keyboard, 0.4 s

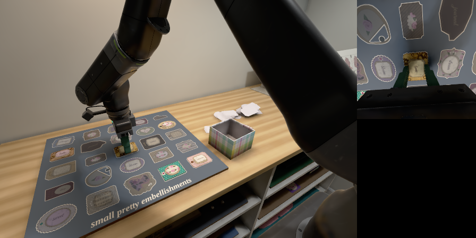R -191 377 480, 1 100 0, -47 1 88, 37. Base. Camera 403, -1 49 87, 100 1 0

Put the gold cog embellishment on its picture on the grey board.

> f3 z15
